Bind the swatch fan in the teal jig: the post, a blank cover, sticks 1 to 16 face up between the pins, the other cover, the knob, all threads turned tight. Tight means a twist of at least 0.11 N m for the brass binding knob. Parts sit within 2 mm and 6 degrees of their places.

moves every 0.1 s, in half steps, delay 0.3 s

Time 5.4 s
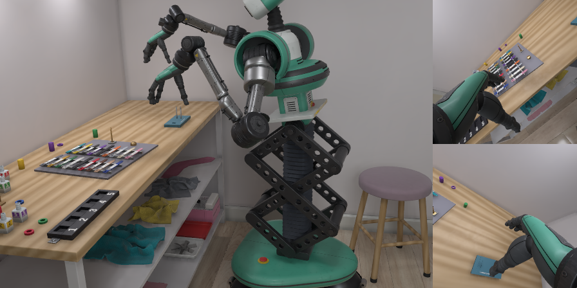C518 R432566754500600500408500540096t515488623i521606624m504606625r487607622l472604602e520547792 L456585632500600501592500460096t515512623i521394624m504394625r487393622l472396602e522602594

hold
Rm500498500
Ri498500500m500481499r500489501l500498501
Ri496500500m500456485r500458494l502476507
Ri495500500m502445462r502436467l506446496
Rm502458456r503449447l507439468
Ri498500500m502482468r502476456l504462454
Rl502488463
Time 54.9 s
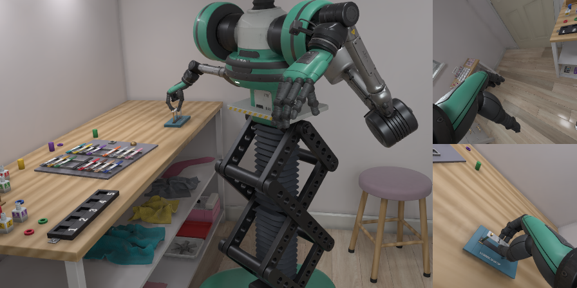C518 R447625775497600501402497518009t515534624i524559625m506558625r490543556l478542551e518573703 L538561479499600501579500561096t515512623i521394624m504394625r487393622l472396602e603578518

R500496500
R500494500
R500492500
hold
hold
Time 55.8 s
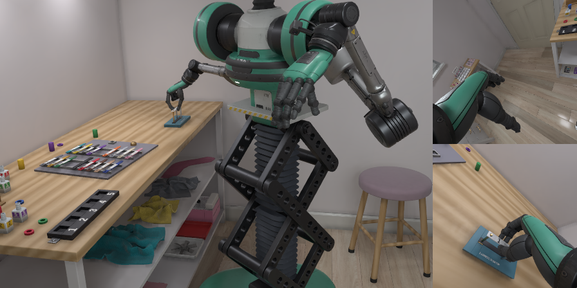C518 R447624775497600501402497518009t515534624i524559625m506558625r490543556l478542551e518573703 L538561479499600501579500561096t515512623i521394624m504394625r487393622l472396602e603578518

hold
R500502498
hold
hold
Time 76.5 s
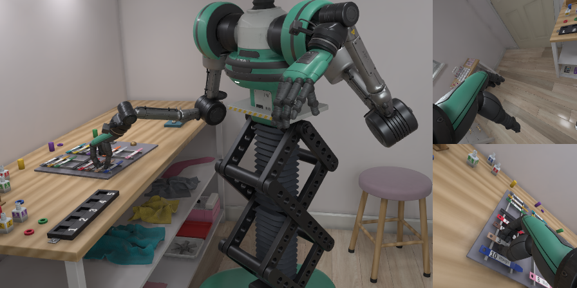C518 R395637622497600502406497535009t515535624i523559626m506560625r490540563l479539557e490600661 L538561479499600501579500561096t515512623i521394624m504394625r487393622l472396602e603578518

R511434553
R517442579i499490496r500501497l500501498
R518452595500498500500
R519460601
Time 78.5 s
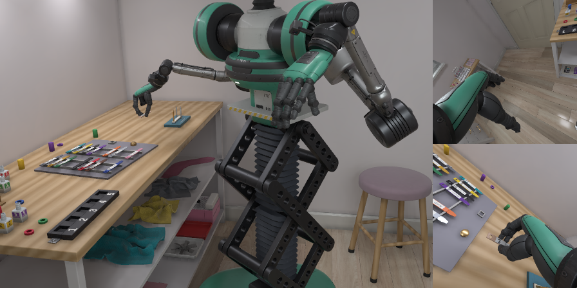C518 R421614713497600501405497530009t515535624i524558626m507560625r490542556l478542551e528577695 L538561479499600501579500561096t515512623i521394624m504394625r487393622l472396602e603578518

R543500601t503517494m499492496r500501499
R543500601
R541500601502498500500
R541500601e481498514
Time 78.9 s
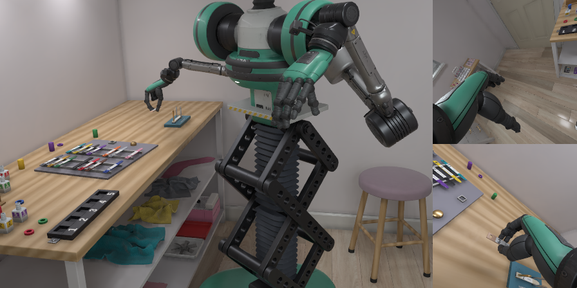C518 R429614735497600501405497530009t515535624i524558626m507560625r490542556l478542551e532572697 L538561479499600501579500561096t515512623i521394624m504394625r487393622l472396602e603578518

R543504601e466518507
R540508595e463512511
R533512577
R525512558
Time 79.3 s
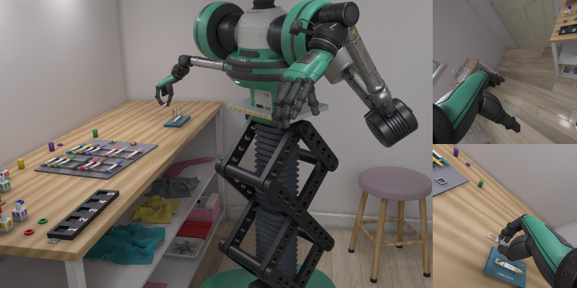C518 R439614757497600501404497528009t515535624i524558626m506559625r490543556l478542551e530569700 L538561479499600501579500561096t515512623i521394624m504394625r487393622l472396602e603578518

R517510537
R508506521
R503504510
R500500504
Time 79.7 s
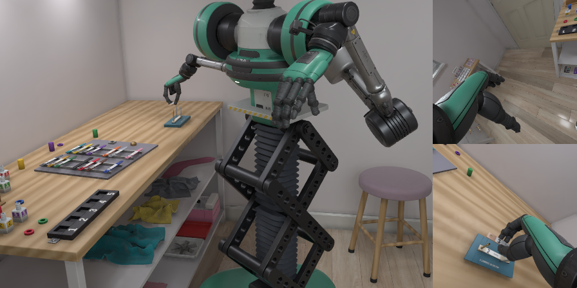C518 R445617772496600501404496528009t515535624i524558626m506559625r490543556l478542551e524570703 L538561479499600501579500561096t515512623i521394624m504394625r487393622l472396602e603578518

hold
hold
hold
R502502498500498500500
R504504498500496500500
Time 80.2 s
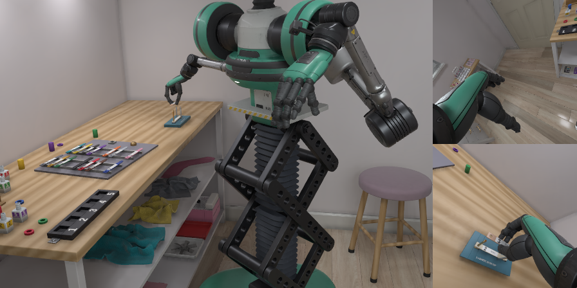C518 R446617774497600501404496529009t515535624i524558626m506559625r490543556l478542551e522569704 L538561479499600501579500561096t515512623i521394624m504394625r487393622l472396602e603578518

R506506497500494500500
R506506499
R504510500
R500514500
R500516498
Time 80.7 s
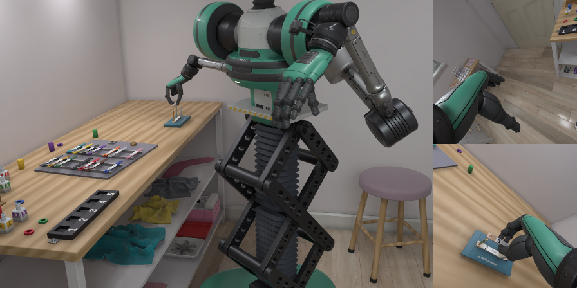C518 R447618774497600501403496526009t515535624i524558626m506559625r490543556l478542551e522569704 L538561479499600501579500561096t515512623i521394624m504394625r487393622l472396602e603578518

R500514500
R500512500
R498508500
R498506500
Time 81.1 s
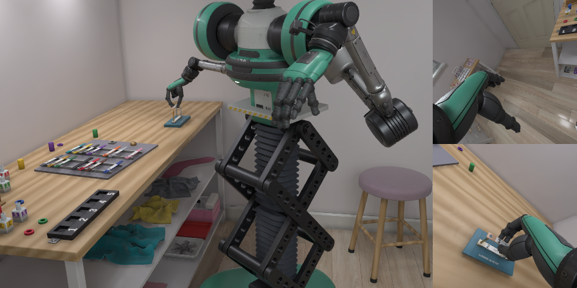C518 R447621774497600501403496525009t515535624i524558626m506559625r490543556l478542551e522570703 L538561479499600501579500561096t515512623i521394624m504394625r487393622l472396602e603578518

R500506500
hold
hold
hold
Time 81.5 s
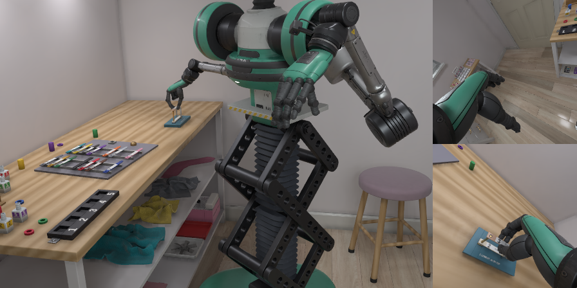C518 R447623774497600501403496525009t515535624i524558626m506559625r490543556l478542551e521571703 L538561479499600501579500561096t515512623i521394624m504394625r487393622l472396602e603578518

R500502500
R500504500
R500506500
R500504500
R498504500
R498504502
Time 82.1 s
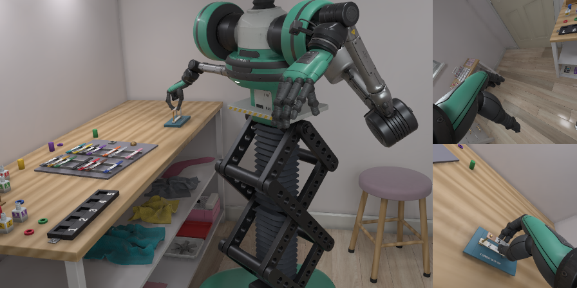C518 R447624774497600501403496525009t515535624i524558626m506559625r490543556l478542551e521571703 L538561479499600501579500561096t515512623i521394624m504394625r487393622l472396602e603578518

R500504502
R500504500
hold
hold
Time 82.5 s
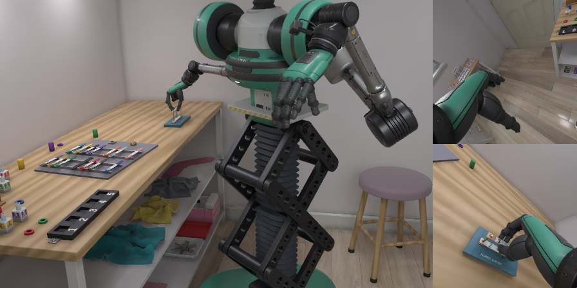C518 R447625774497600501403496526009t516535624i524558626m506559625r490543556l478542551e521572703 L538561479499600501579500561096t515512623i521394624m504394625r487393622l472396602e603578518

hold
R500504500502500500500
R500510498506500499500
R500520498510500497500
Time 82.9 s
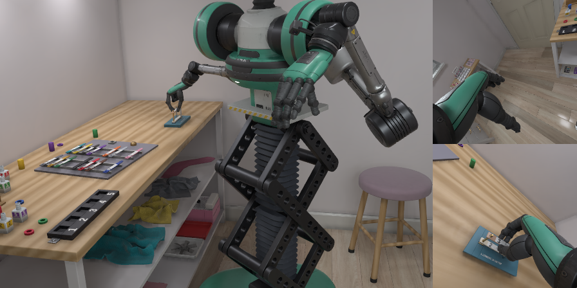C518 R447626774497600501403496525009t516535624i524558626m506559625r490543556l478542551e520572703 L538561479499600501579500561096t515512623i521394624m504394625r487393622l472396602e603578518

R500524498512500497500
R500528498514500497500
R498526496514500497500
R498520496512500497500
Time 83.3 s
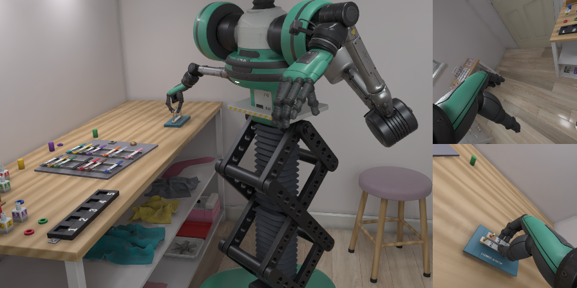C518 R447628774497600505403496525009t516535624i524558626m506559625r490543556l478542551e521573702 L538561479499600501579500561096t515512623i521394624m504394625r487393622l472396602e603578518

R500514498508500497500t501513496i498492497m500495498
Rt500505499i499497499m500498499
Rt500499500i500501500m500501500
R500500500t500499500i500501500m500501500
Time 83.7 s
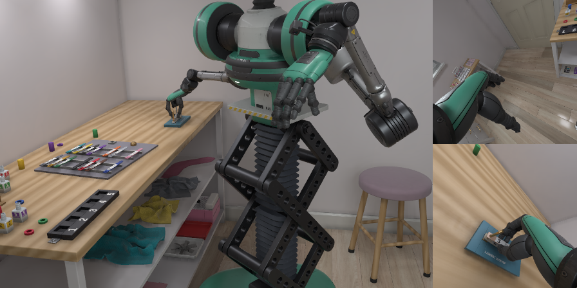C518 R446633774500599515403496525009t516535624i524558626m506559625r490543556l478542551e522575699 L538561479499600501579500561096t515512623i521394624m504394625r487393622l472396602e603578518

Rt500499500i500502500m500502500
Rt500498500i500502500m500502500
Rt500496500i500504500m500504500
Rm500502500
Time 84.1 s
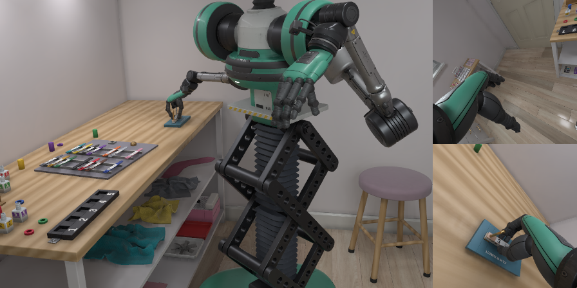C518 R446634774500599516403496525013t515533625i524560626m506560625r490543556l478542551e522576699 L538561479499600501579500561096t515512623i521394624m504394625r487393622l472396602e603578518

R500496500t500499500i500502500m500500501r500499502l500499501
R500474500m500499500r500498506l501498505
R500450498i500499500r500499504l500498504
R495434492r500499507l501498506
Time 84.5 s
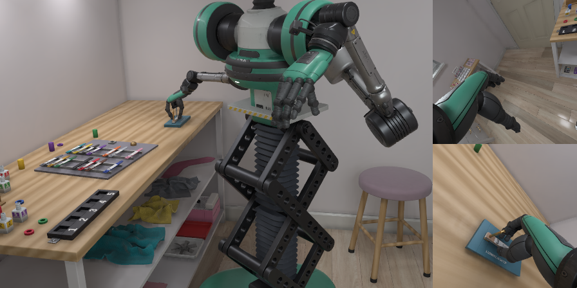C518 R447634774500599516403496525019t515529625i524563626m506564625r490543556l478542551e522576699 L538561479499600501579500561096t515512623i521394624m504394625r487393622l472396602e603578518

R487432485
R467444463r500499505l501499504
R449462440498500500500r500500502
R435482423496502500500
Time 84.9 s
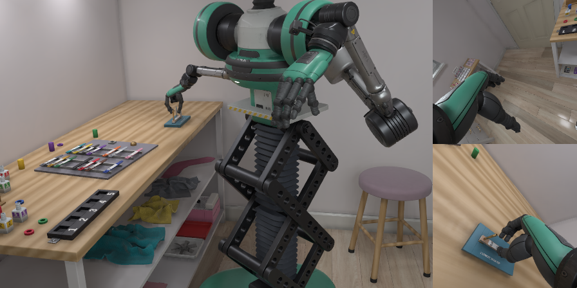C518 R446625773500599516403496525018t515530625i524563626m506563625r490541561l478540556e525573700 L538561479499600501579500561096t515512623i521394624m504394625r487393622l472396602e603578518

R429494416496502502500
R426498414496502502500
R428500414496502500500
R428500414494502501500
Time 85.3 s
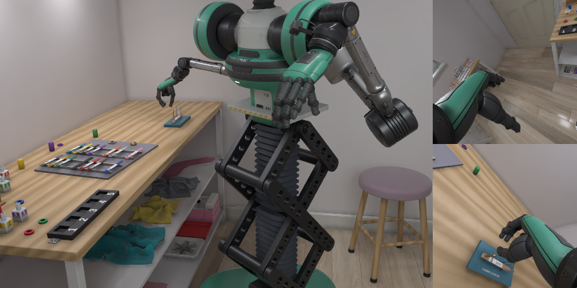C518 R436617762501599515403497525018t515530625i524563626m506563625r490540566l479539559e526573700 L538561479499600501579500561096t515512623i521394624m504394625r487393622l472396602e603578518

R427498416494502503500
R427498416496504502500
R428500414496504500500
R428500414494502501500
